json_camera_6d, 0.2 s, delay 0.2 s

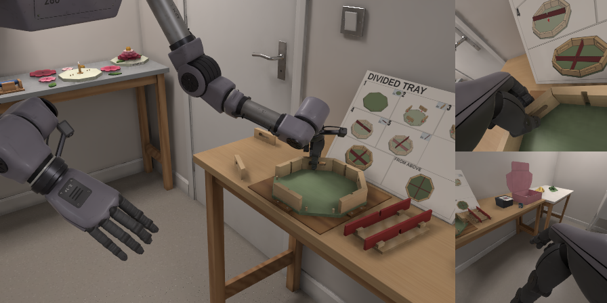R -180 122 742, 29 59 75, 82 24 -51, 96, tips 15 -12 123, 26 105 124, 5 106 125, -16 106 122, -40 102 103. L 256 34 1255, 2 89 45, -23 45 -86, 8, tips 15 -34 124, 21 -58 125, 5 -56 125, -12 -43 56, -28 -41 51. Base. Camera 610, -1 -90 -43
{"right": {"position": [-0.180, 0.122, 0.742], "rotation": [0.484, -0.768, 0.418, 0.824, 0.240, -0.513], "gripper": 0.096, "thumb": [0.015, -0.012, 0.123], "index": [0.026, 0.105, 0.124], "middle": [0.005, 0.106, 0.125], "ring": [-0.016, 0.106, 0.122], "little": [-0.040, 0.102, 0.103]}, "left": {"position": [0.256, 0.034, 1.255], "rotation": [0.972, 0.092, -0.216, -0.234, 0.445, -0.864], "gripper": 0.008, "thumb": [0.015, -0.034, 0.124], "index": [0.021, -0.058, 0.125], "middle": [0.005, -0.056, 0.125], "ring": [-0.012, -0.043, 0.056], "little": [-0.028, -0.041, 0.051]}, "base": [0.000, 0.000, 0.000]}

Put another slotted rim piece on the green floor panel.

{"right": {"position": [-0.180, 0.122, 0.742], "rotation": [0.484, -0.768, 0.418, 0.824, 0.240, -0.513], "gripper": 0.096, "thumb": [0.015, -0.012, 0.123], "index": [0.026, 0.105, 0.124], "middle": [0.005, 0.106, 0.125], "ring": [-0.016, 0.106, 0.122], "little": [-0.040, 0.102, 0.103]}, "left": {"position": [0.256, 0.033, 1.254], "rotation": [0.972, 0.092, -0.216, -0.235, 0.445, -0.864], "gripper": 0.010, "thumb": [0.015, -0.033, 0.124], "index": [0.021, -0.059, 0.125], "middle": [0.005, -0.058, 0.125], "ring": [-0.012, -0.043, 0.056], "little": [-0.028, -0.040, 0.051]}, "base": [0.000, 0.000, 0.000]}
